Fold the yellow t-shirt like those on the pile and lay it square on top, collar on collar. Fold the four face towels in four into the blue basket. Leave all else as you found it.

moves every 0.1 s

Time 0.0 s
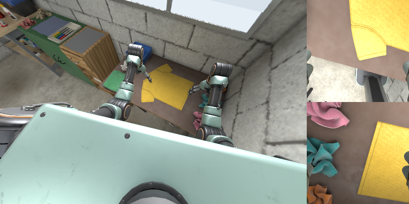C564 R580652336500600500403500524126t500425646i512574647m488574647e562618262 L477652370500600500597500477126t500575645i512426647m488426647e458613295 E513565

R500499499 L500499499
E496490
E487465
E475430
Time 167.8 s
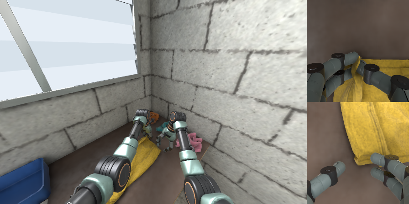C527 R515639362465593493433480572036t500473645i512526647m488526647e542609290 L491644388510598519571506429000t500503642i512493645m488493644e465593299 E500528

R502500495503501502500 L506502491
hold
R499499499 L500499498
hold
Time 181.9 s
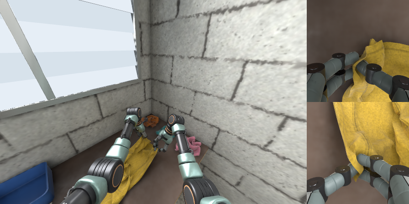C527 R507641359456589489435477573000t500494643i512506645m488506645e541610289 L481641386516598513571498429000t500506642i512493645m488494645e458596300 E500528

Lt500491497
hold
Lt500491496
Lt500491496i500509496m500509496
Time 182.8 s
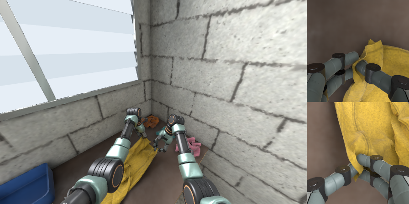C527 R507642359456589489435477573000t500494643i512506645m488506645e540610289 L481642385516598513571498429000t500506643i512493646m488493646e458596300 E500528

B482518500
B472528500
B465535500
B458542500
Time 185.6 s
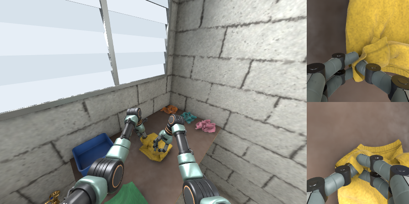C527 R508641360456589489435477572000t500494643i512506645m488506645e543610292 L482641387517598514571498429000t500506643i512493646m488493646e461596303 E500528

hold
hold
hold
hold
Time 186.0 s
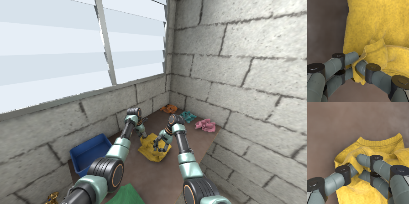C527 R506642359456589488435477573000t500494643i512506645m488506645e540610288 L481642385516598513571498429000t500506643i512493646m488493646e457595299 E500528

hold
hold
hold
hold
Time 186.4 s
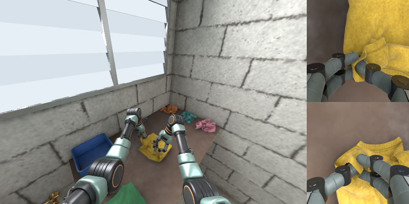C527 R507641359456589489435477573000t500494643i512506645m488506645e541610289 L481642386516598513571498429000t500506643i512493646m488493646e458596300 E500528

hold
hold
R498503495499500499500 L497503495
R497508493497499498500 L496508493501500499500
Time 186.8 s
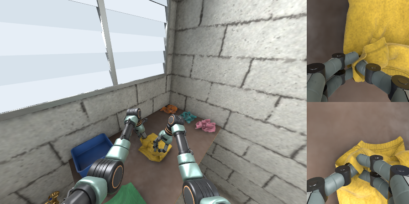C527 R506643359457589488435478573000t500494643i512506645m488506645e540610289 L480643385516598513571498429000t500506643i512493646m488493646e458597300 E500528

R497511493497499497500 L495512493502501499500
R498511494497499497500 L495511494
R498513494496499497500 L495512495
R498514495495498496500 L496513496501500499500
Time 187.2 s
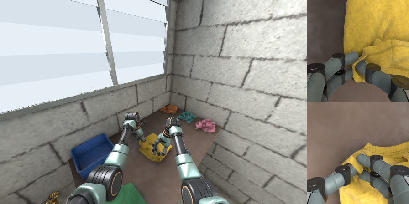C527 R506648356461590482433486573000t500494643i512506645m488506645e539610289 L479648383517597515570498429000t500506643i512493646m488493646e457602296 E500528

R499515496495498495500 L497514496
R499514496496499495500 L497513497
R500509497 L498508497
R500502498499500499500 L499502498501500500500
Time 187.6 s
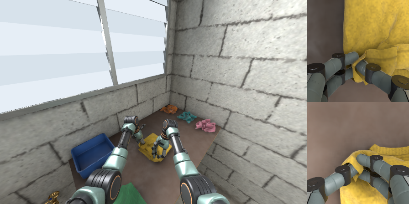C527 R505653355466591477431493572000t500494643i512506645m488506645e538608290 L478653382518597515570498429000t500506643i512493646m488493646e456605295 E500528

hold
hold
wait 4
Rt500503498i500498498m500498498 Lt500497498i500503498m500503498
Rt500491501i500509500m500509501 Lt500509501i500493500m500492500
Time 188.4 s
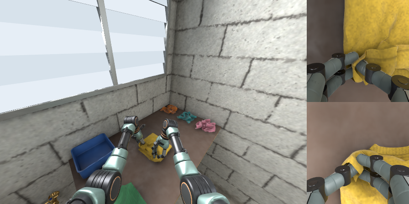C527 R505653355466591476431493572000t500494643i512506645m488506645e538607290 L478653383518597516570499429000t500506643i512493646m488493646e456605294 E500528

Rt500483502i500516501m500516501 Lt500517502i500485501m500485501
Rt500481503i500517502m500517502 Lt500519502i500484501m500483501
Rt500488501i500512501m500512501 Lt500513502m500488501
Rt500495501i500505501 Lt500505500i500495500m500495500
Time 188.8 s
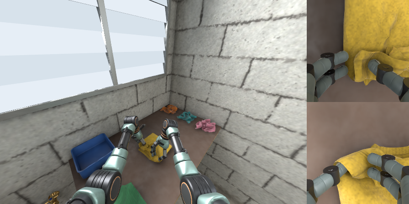C527 R505653355466591476431493572029t500477645i512523647m488522646e538607290 L478653383518597516570499429029t500524645i512478646m488477646e456605294 E500528

Ri500501500m500502500 Lt500501500m500499500
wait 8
L500498499
R500498499
R500497498t500497500i500503500m500503500 Lt500503500i500497500m500497500
R501494497502500502500 L498494498
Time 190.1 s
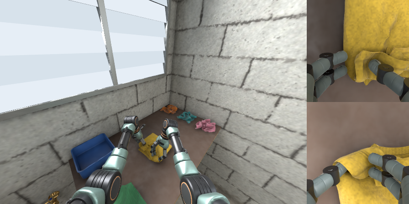C527 R505653355466591476431493572030t500476646i512523647m488523646e538607290 L478653383518597516570499429031t500524645i512477646m488477646e456605294 E500528

R501490496504501504500 L496489497
R501488495505501505500t500498500 L494487497501499501500
R501487495505501505500t500497500i500503500m500503500 L495487498t500502500i500497500m500497500
R504486497506502505500 L497485501501500501500
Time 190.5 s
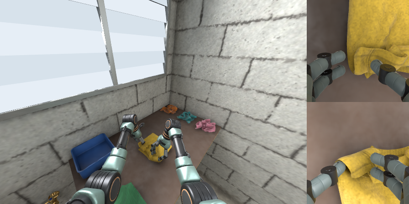C527 R506648354460590483433484572036t500473646i512526647m488526646e538612287 L476648382517597517571500429036t500527645i512474646m488474646e456606294 E500528

R507483501508502505500i500502500m500502500 L499482504502500501500m500498500
R509481503508502505500 L501481505502500502500
R509483503507502504500 L502482504
R506489501505501503500 L501488502501500501500
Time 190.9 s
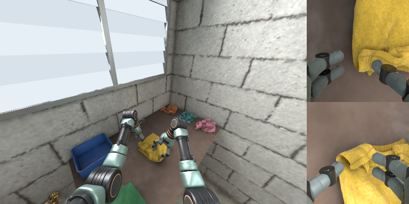C527 R508642356454589494436472572040t500471646i512528647m488528646e541615284 L476641384516597519570502429039t500528645i512472646m488472647e457603296 E500528

hold
L500499498
hold
hold
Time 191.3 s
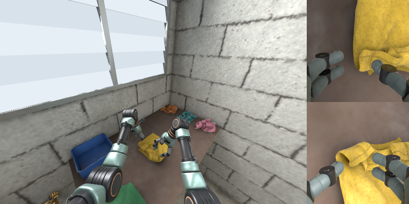C527 R509641356453588496437470571040t500471646i512528647m488528646e541616283 L476640385515597519571503429039t500529645i512472646m488472647e457602296 E500528

L500499499
B503498500
B513492500
R500499500 B527483500
B540475500
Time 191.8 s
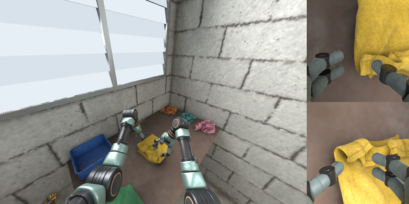C527 R510640357453588496437469571040t500471646i512528647m488528646e543616286 L476640386516597520571503429039t500529645i512472646m488472647e458602299 E500528

B547470500
B548469500
R500498497 B546471500
B536478500
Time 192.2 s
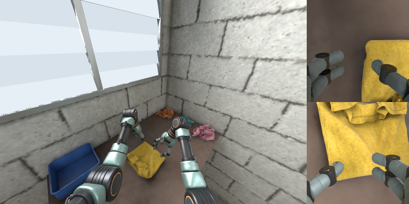C528 R508641355452588495437470572040t500471646i512528647m488528646e540616281 L475641384515597519571503429039t500529645i512472646m488472647e455602294 E500528

B523486500
hold
hold
hold
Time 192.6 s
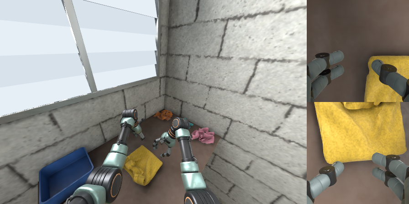C527 R509641355453588495437470571040t500471646i512528647m488528646e540616282 L475640384515597519571503429039t500529645i512472646m488472647e456603295 E500528

hold
hold
hold
hold
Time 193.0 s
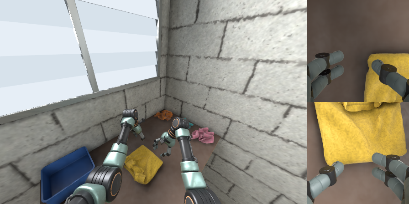C527 R509641356453588495437470571040t500471646i512528647m488528646e541616283 L476641385515597519570503429039t500529645i512472646m488472647e457602296 E500528

hold
hold
hold
R500499499499501500500 L500499499500501500500t500502500i500499500m500499500
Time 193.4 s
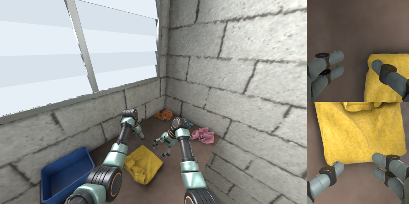C527 R509641356453588496437470571040t500471646i512528647m488528646e541616283 L476640385515597519571503429039t500529645i512472646m488472647e457602296 E500528

R501501499496506500500t500497500i500503500m500503500 L502501499500507502500t500504500i500497500m500497500
R502502498493512500500 L504502499500513504500
R502502497492515500500 L505502498500517505500
R501501498491516500500 L505502498500518505500
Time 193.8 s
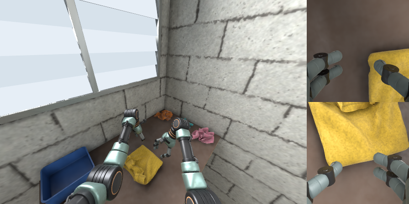C527 R509641355452588495448476582045t500468646i512530647m488530647e542616283 L477641385514598517558506419045t500532645i512469646m488470647e458601297 E500528

R501502498491516500500 L505503497499518504500
R502502498491516500500 L505502498499517504500
R502502498491516500500 L504502498499517504500
R502502498491516500500 L504502497499518504500
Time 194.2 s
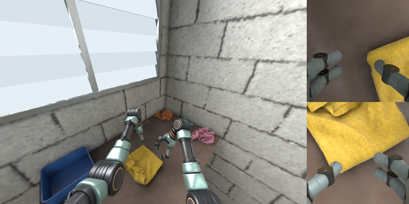C527 R510643355451587495468488594046t500468646i512531647m488531647e543617282 L479643384511599512536508407046t500532645i512469646m488469647e459598299 E500528

R501502497491515500500 L504502496499518504500
R501502497491515500500 L505501496499518504500
R502502497491515500500 L504502496499517504500
R502502498490516500500 L504502497499518504500
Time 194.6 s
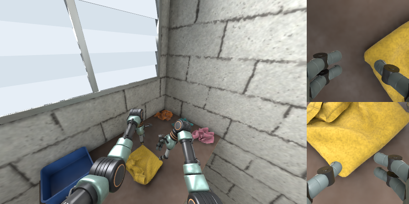C527 R511644354450586494490501599046t500468646i512531647m488531646e544618282 L480644383508599508510507401046t500532645i512469646m488469647e460595300 E500528

R501502498490515500500 L504502496499518503500
R501501498491515500500 L504501496499518503500
R502502497491516500500 L503501495499518503500
R502502497490515500500 L503500495499518503500
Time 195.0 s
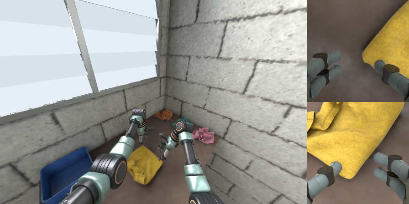C527 R511645354448585494516517597046t500468646i512531647m488531646e545619281 L482646382505600504480505402046t500532645i512469646m488469647e462592301 E500528

R501501498490515500500 L503502494498518503500
R501501498490515500500 L503501495498518503500
R501502498490515499500 L503501495498518503500
R502502497490515499500 L503500494498518503500
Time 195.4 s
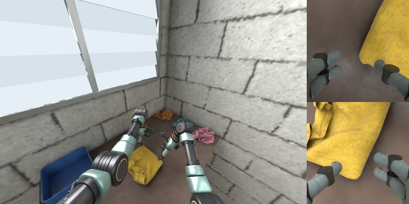C527 R512646353447584492533529590046t500468646i512531647m488531647e546619281 L483646381502600501458502409046t500532645i512469646m488469647e463589302 E500528

R502501497491515500500 L503501493498518503500
R502502497490516500500 L502501494497518503500
R501502498490515500500 L502500494497518502500
R501502498490514499500 L501500494498517501500
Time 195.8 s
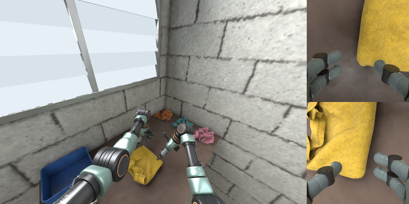C527 R512647353445583492552541575046t500468646i512531647m488531646e547620280 L484647379497600497436496423046t500532645i512469646m488469647e464585303 E500528

R500501498494509499500 L501500494499511501500
R500499498 L500499496
hold
R500499499500500500500 L499499498500500500500
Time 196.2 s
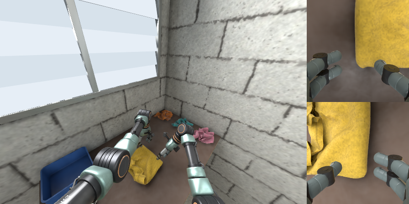C527 R513647353445583492558544568046t500468646i512531647m488531647e547620280 L485647378496600497429495430046t500532645i512469646m488469647e465586303 E500528

L499499498
R500499499
hold
hold
hold
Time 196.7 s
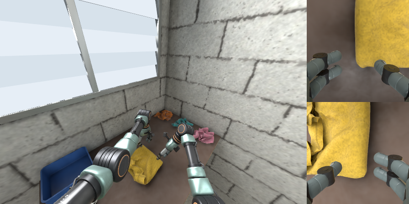C527 R513648353445583492558544568046t500468646i512531647m488531647e547620280 L485648378496600496429495430046t500532645i512469646m488469647e465585303 E500528

L499499497
hold
hold
hold
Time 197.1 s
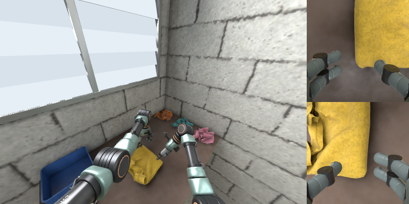C527 R513648353445583492558544568046t500468646i512531647m488531647e547620280 L485648378496600496429495430046t500532645i512469646m488469647e465586303 E500528

R498502496t500496500i500504500m500504500 L497503495m500499500
R496505493501500499500 L495508493499500501500
R495506492502500498500 L494512491
R495505492502500498500 L494511492499500501500
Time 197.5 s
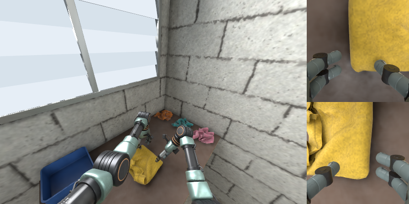C527 R511650350447584494559542569052t500465646i512534647m488534646e546621278 L483652376495600495429493430046t500532645i512469646m488469647e464589302 E500528

R495506492502501498500 L494512492499500501500
R495506493 L494510493499500501500
R497504495501500499500 L496506495499500501500
hold
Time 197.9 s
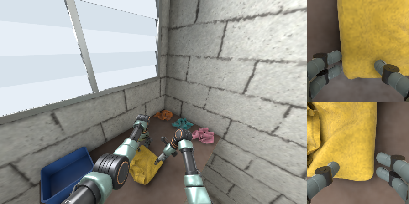C527 R510652348448585495560540569053t500464646i512534647m488534646e543623274 L481655374494600494429491430046t500532645i512469646m488469647e464591301 E500528

hold
hold
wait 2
R499500499 L499500498
R499501499 L500501498
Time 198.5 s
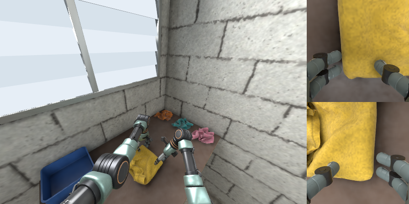C527 R510652348448585495560540569053t500464646i512534647m488534646e543623274 L481656374494600494429491430046t500532645i512469646m488469647e464591301 E500528

R498501499 L500502498
R498501499 L500502497
R498501498 L499501497
R499501498 L499501497
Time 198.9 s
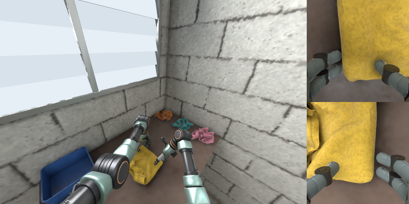C527 R509653348448586495560540569053t500464646i512534647m488534646e542623274 L481657374494600494429491430046t500532645i512469646m488469647e464591301 E500528

R499501499 L499501498
R499501499 L499502498
R498501499 L499502498
R498501499 L499502498
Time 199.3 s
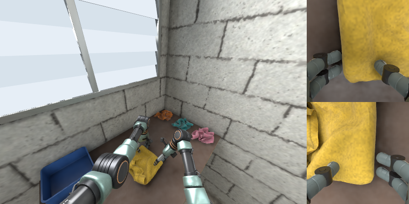C527 R509654348448585495560540569053t500464646i512534647m488534646e542623274 L481658374494600493429491430046t500532645i512469646m488468647e463591301 E500528

R498501499 L499501498t500500501
R499501499 L499501498
R499501498 L500501497t500501501
R499501499 L500501497
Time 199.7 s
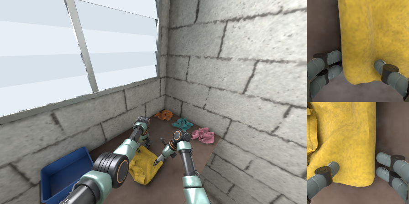C527 R508655348448585495560540569053t500464646i512534647m488534646e542624273 L481659374494600494429491430046t500532646i512469646m488469647e463591301 E500528

Lt500501500
R499500499
hold
hold
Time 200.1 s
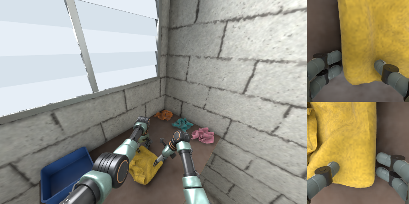C527 R508655348448585495560540569053t500464646i512534647m488534646e542624273 L481659374494600494429491430046t500532645i512469646m488468647e463591301 E500528

Rt500503500i500497500m500497500 Lt500500499
R500500499t500506499i500496500m500496500 Lt500495499i500504499m500504499
Rt500504500i500497500m500497500 L499501498t500497500i500503500m500503500
R500501499t500507498i500495499m500495499 Lt500495499i500504499m500504499
Rt500517495i500487497m500487497 Lt500484496i500512498m500512498
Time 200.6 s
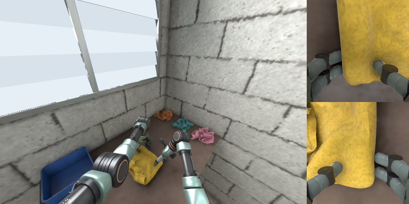C527 R508656348448585495560540569042t500471645i512530646m488530646e542624273 L481659374493600493429491430041t500530645i512472646m488472646e463590302 E500528

R500501500t500527490i500478494m500478494 Lt500472490i500521494m500521494
R500501500t500530487i500475492m500475492 Lt500468487i500524492m500524492
Rt500522491i500480494m500480494 Lt500475489i500520493m500521493
R500500499t500510497i500488497m500489497 L500500498t500486495i500513497m500513497
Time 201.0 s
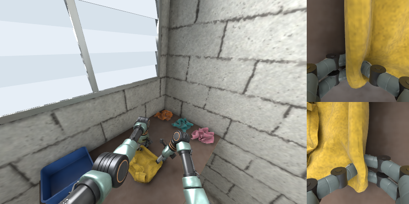C527 R508656348448585495560540569004t500492638i512513643m488513642e542624273 L481660374494600493429491430005t500510639i512488642m488487642e463590301 E500528

R500500498t500505501i500493500m500494500 Lt500489497i500509498m500510498
R500501499t500502501i500495499m500495500 Lt500490497i500509498m500509498
R500501499t500502501i500495499
Ri500495499m500495499 Lt500490496
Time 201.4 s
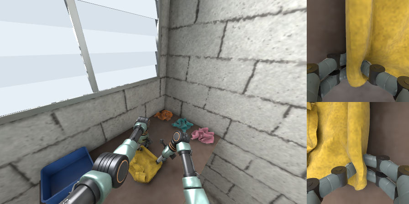C527 R508657348448585495560540569005t500491641i512513644m488513644e542624273 L481660374494600494429491430006t500510641i512488644m488487644e463590302 E500528

R500501499t500504500i500494499m500495499 Lt500488495i500511496m500512496
Rt500507498i500492498m500492498 L499501498t500485493i500514495m500514495
R500501499t500511496i500489496m500490497 Lt500481491i500516493m500517493
Rt500516492i500484494m500485494 L499502498t500479489i500518492m500519492
